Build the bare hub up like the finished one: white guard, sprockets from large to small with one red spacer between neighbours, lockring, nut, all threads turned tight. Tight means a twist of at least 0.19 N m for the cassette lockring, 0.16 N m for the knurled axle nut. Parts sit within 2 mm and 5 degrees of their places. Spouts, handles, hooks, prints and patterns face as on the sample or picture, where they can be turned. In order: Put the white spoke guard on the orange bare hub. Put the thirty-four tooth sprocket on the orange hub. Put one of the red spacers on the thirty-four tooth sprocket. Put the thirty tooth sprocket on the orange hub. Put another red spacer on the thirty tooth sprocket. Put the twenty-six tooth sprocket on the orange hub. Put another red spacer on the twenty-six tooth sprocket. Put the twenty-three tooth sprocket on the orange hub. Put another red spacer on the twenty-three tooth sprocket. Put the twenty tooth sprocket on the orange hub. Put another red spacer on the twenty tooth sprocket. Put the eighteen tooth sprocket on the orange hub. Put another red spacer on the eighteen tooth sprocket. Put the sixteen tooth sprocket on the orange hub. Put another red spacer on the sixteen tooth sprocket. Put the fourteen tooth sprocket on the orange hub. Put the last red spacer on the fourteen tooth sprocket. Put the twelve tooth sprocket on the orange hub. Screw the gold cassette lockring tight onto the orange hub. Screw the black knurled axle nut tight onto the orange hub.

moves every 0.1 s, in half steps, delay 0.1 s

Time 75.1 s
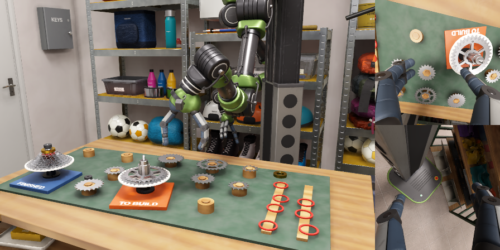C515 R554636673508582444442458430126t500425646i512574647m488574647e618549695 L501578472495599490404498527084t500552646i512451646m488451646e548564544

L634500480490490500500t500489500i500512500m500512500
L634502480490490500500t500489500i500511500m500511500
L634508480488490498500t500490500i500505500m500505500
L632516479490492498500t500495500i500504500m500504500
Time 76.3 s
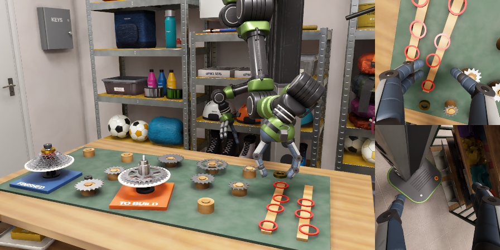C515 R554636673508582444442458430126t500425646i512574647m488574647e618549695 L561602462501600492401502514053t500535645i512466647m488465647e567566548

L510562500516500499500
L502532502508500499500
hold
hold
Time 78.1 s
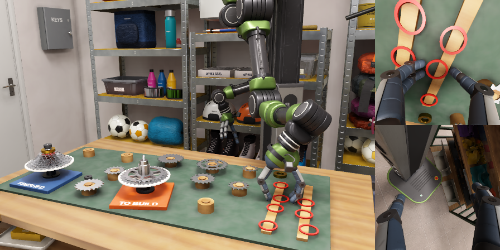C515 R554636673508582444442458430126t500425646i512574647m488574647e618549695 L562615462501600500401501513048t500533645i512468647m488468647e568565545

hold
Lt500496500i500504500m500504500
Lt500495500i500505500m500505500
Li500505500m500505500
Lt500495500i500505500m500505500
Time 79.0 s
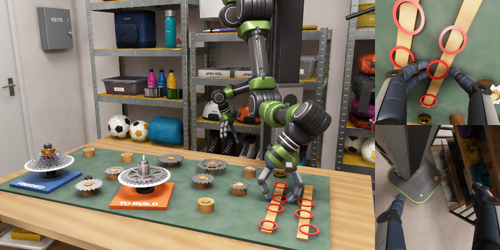C515 R554636673508582444442458430126t500425646i512574647m488574647e618549695 L562615462501600500401501513039t500530646i512475647m488474647e568565545

Lt500493498i500504499m500504499
hold
hold
L500468502496500499500t500494499
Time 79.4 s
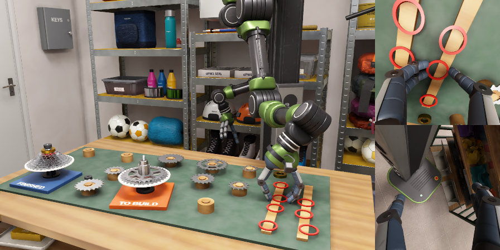C515 R554636673508582444442458430126t500425646i512574647m488574647e618549695 L562615462501600500401501513037t500529645i512476646m488475646e568565545

L497434504492500499500
L487402506484500499500m500504499
L472390511480502500500t500496500i500502500m500503500
L446390515477502502500m500504499
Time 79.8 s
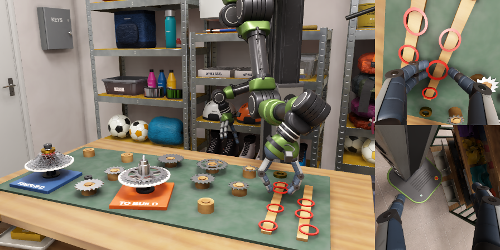C515 R554636673508582444442458430126t500425646i512574647m488574647e618549695 L561604462502600493401502513036t500528645i512475646m488474646e567567548

L426400517481502505500t500495499i500503499
L405418519487502506500t500494499i500504499m500506499
L392436521495504505500
L384452521503504505500
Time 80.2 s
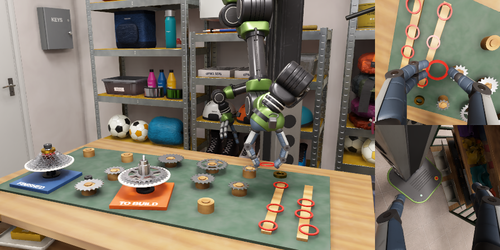C515 R554636673508582444442458430126t500425646i512574647m488574647e618549695 L548587464499598483401502514036t500528645i512475646m488474647e563568550

L378464520508504503500t500495499m500505499
L376476522510504502500t500496500i500503500m500504499
L374484524508504501500
L374490524508504501500t500496499
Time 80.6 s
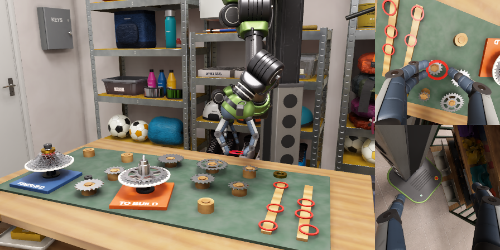C515 R554636673508582444442458430126t500425646i512574647m488574647e618549695 L526582468498599487401500517036t500528646i512475647m488474647e556566547

L374494524508504501500i500503499
L374496524508504499500
L374498524508504499500
L374498524508504499500
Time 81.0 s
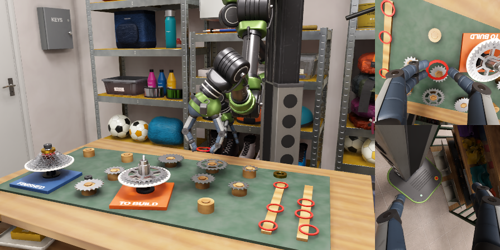C515 R554636673508582444442458430126t500425646i512574647m488574647e618549695 L504581472498600492402499519036t500528645i512475647m488474647e548564544

L374498524507504497500
L374498524507504497500
L376502524507504497500
L386518522507504497500t500495499m500505499
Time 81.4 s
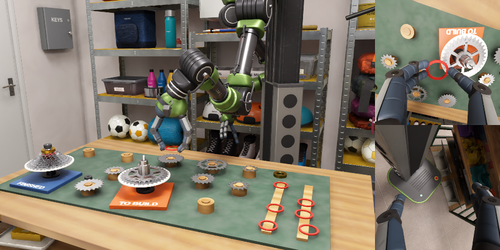C515 R554636673508582444442458430126t500425646i512574647m488574647e618549695 L481581475500600497402501521036t500528645i512475647m488474647e537559541

L403536519505504497500t500494499i500504499
L439546513
L472544509
L495528503m500506498
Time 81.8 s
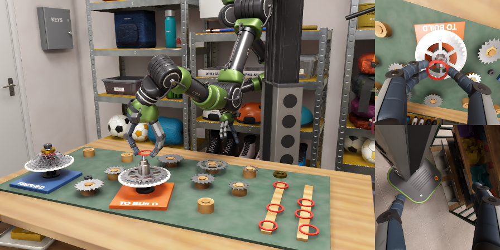C515 R553636673508582444442458430126t500425646i512574647m488574647e618549695 L465587478502600500403502524036t500528645i512475647m488474647e531557540

L504512503t500496499i500502499m500504498
hold
Lm500504499
hold
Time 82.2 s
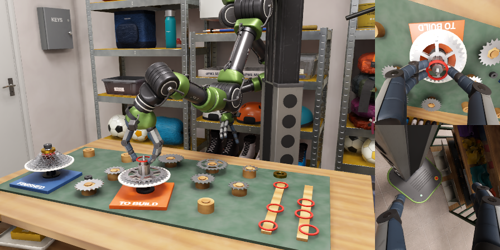C515 R554636673508582444442458430126t500425646i512574647m488574647e618549695 L465590478502600500403502523036t500528645i512475646m488474646e531557541

hold
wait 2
L504496503
hold
hold
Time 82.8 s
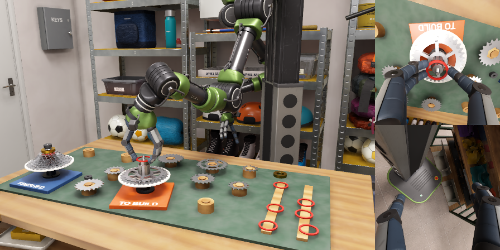C515 R553636673508582444442458430126t500425646i512574647m488574647e618549695 L466590478502600500403502523036t500528645i512475646m488474646e531557541

hold
L499504504
L499510504
L499514504
L502514502
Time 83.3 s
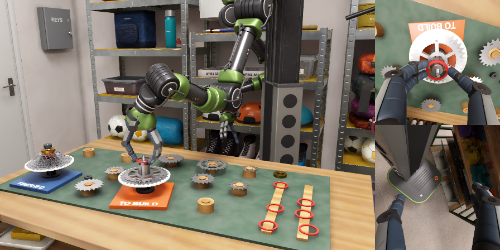C515 R553636673508582444442458430126t500425646i512574647m488574647e618549695 L465592478502600500403502523036t500528645i512475646m488474646e532558541

L502514502
L502514502
L502522502
L502528502
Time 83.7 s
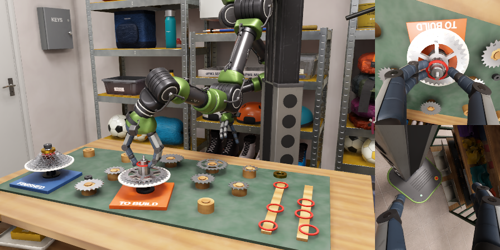C515 R553636673508582444442458430126t500425646i512574647m488574647e618549695 L465595478502600500403502524036t500528645i512475646m488474646e532558541

L502528502
L502518502t500497500i500502500m500503500
L502508502t500499500i500501500m500501500
Lt500501500i500499500m500499500
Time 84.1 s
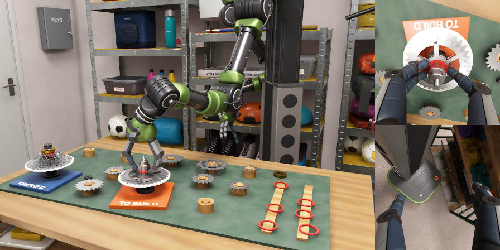C515 R553636673508582444442458430126t500425646i512574647m488574647e618549695 L465599478502600500403502524037t500528646i512475646m488474647e532559542

Lt500502500i500498500m500498500
Lt500503500i500496500m500496500
Lt500504500i500495500m500495500
Lt500505500i500493500m500494500
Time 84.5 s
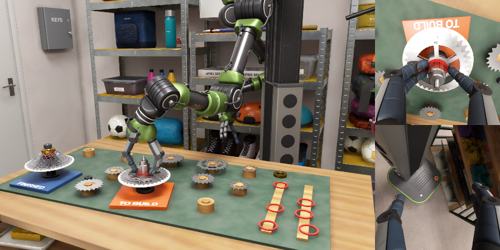C515 R553636673508582444442458430126t500425646i512574647m488574647e618549695 L465599478502600500403502523043t500531646i512471646m488470647e532559542

Lm500495500
Lt500503500i500496500
hold
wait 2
L507466507t500504500i500496500m500496500
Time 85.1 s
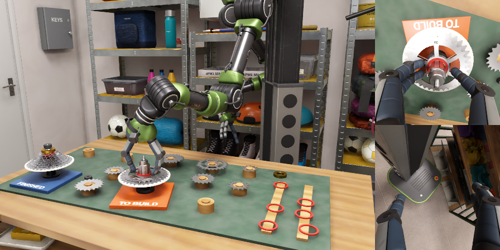C515 R553636673508582444442458430126t500425646i512574647m488574647e618549695 L465599478502600500403502523052t500535646i512466646m488466647e532559542

L516436515t500512500i500487500m500488500
L539418532500502502500t500520500i500480500m500480500
L564424550500504502500t500526500i500474500m500474500
L585442566498504502500t500521500i500479500m500478500
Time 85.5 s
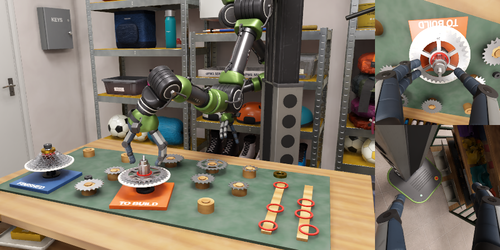C515 R553636673508582444442458430126t500425646i512574647m488574647e618549695 L469589481501600499403501524080t500549646i512452647m488452647e535561544

L598460575498504502500
L605476580500506500500
L607486583500506500500
L607496585500506500500
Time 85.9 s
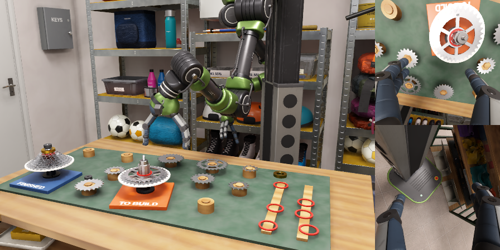C515 R554636673508582444442458430126t500425646i512574647m488574647e618549695 L486582494499600498404500527114t500566646i512436647m488435647e546568556

L607504585500506500500
L607514585500506500500
L605524582
L598544577502504498500
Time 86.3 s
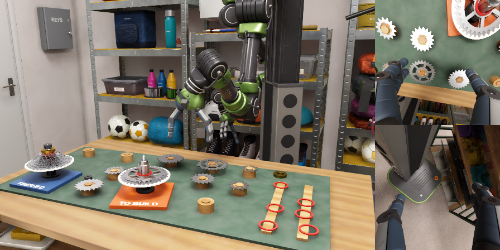C515 R554636673508582444442458430126t500425646i512574647m488574647e618549695 L504583508499600497405500530114t500566646i512435647m488435647e557573572

L585564566503504496500
L558588547505504497500
L534602527505502495500
L514594511
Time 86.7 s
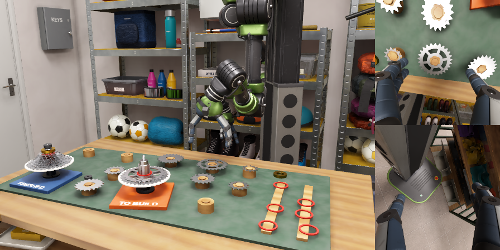C515 R554636673508582444442458430126t500425646i512574647m488574647e618549695 L518595519500600499405500532114t500566646i512435647m488435647e565573588

L504570503
L500538500
hold
hold
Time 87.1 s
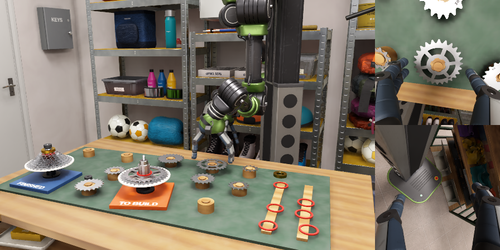C515 R554636673508582444442458430126t500425646i512574647m488574647e618549695 L519607520501600500405501533114t500566646i512435647m488435647e566573591

hold
hold
L500500502
L500504502
L498514502
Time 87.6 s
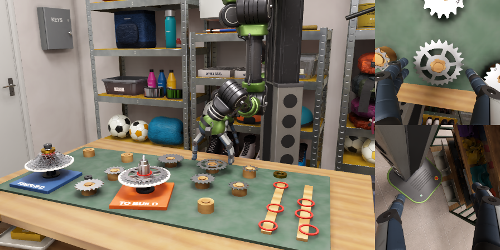C515 R554636673508582444442458430126t500425646i512574647m488574647e618549695 L519607520501600500405501532114t500566646i512435647m488435647e566573591

L498520500
L500522500
L500518500
L500512500
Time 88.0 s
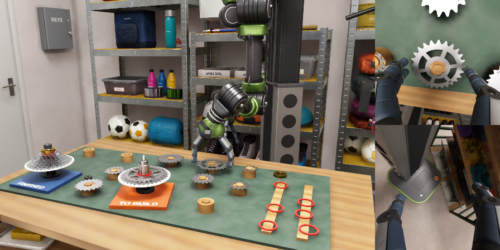C515 R554636673508582444442458430126t500425646i512574647m488574647e618549695 L519610520501600500405501532114t500566646i512435647m488435647e567573592

hold
hold
hold
Lt500493500i500508500m500507500
Lt500499500i500501500m500501500
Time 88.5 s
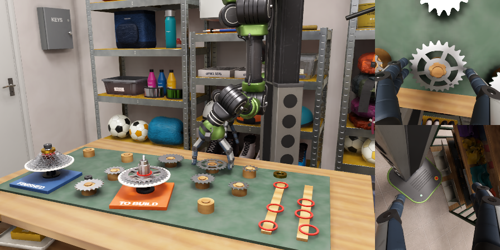C515 R554636673508582444442458430126t500425646i512574647m488574647e618549695 L519611520501600500405501532114t500566646i512436647m488435647e567573592

Lt500496501i500503501m500503501
Lt500497499i500504499m500503499
Lt500497499i500504499m500503499
Lt500498499i500503499
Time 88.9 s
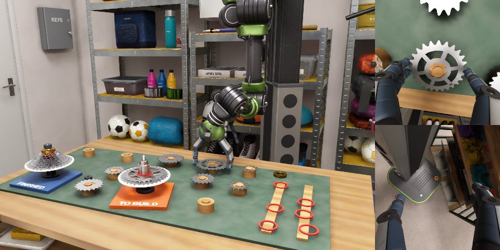C515 R554636673508582444442458430126t500425646i512574647m488574647e618549695 L519611520501600500405501532103t500561646i512441646m488440647e567573592

Li500501500
Lt500496501i500504501m500503501
Lt500492501i500506501m500505501
hold
